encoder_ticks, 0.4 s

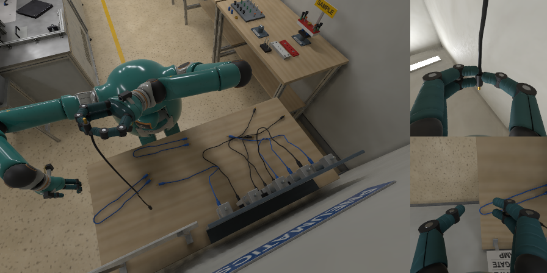R joints -16 105 45 116 108 -94 -58, 345 -421 176, 1 0 -100, 0 100 0, 50, tips 0 -34 146, 12 33 147, -12 33 147. L joints 136 55 -71 116 11 -47 18, 435 -124 631, 58 -71 39, 77 64 1, 5, tips 0 13 129, 12 -8 130, -12 -10 130. Torso joints 448. Base. Camera 709 23 974, -42 20 -88, 40 92 2
1860,3240,2563,3365,3274,982,1382,50,0,-34,146,12,33,147,-12,33,147,3601,2673,1240,3370,2168,1515,2249,5,0,13,129,12,-8,130,-12,-10,130,448,0,0,2048

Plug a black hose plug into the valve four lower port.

1860,3241,2562,3364,3274,983,1382,50,0,-34,146,12,33,147,-12,33,147,3525,2862,1343,3502,2188,1701,2302,0,0,0,120,12,2,123,-12,1,124,448,0,0,2048
